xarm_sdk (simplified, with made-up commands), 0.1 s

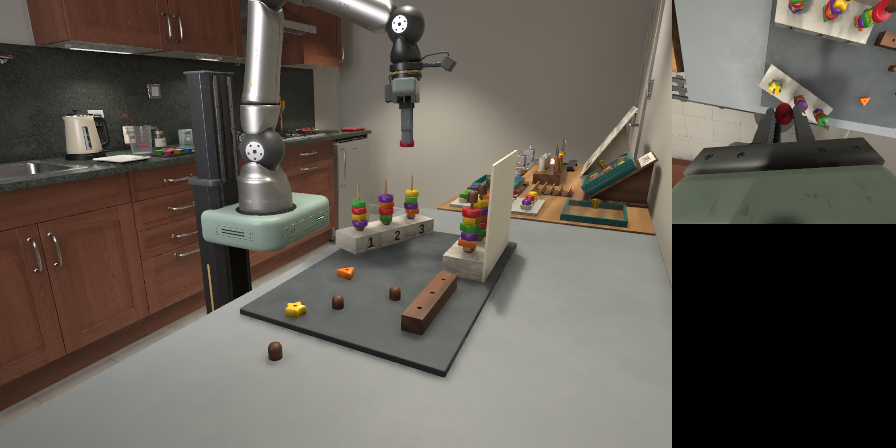R 440 1 231, 5 -1 -100, 25 -97 2, 26. Base. Camera 761 -892 314, -47 84 -28, 87 49 -2
arm.set_servo_cartesian([440.2, 0.7, 231.4, 178.7, -2.7, 14.4])
arm.set_gripper_position(199)
base.move(0.0, 0.0, 0.0)

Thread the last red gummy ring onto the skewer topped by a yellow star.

arm.set_servo_cartesian([449.9, 18.4, 225.4, 179.8, -0.4, 14.4])
arm.set_gripper_position(188)
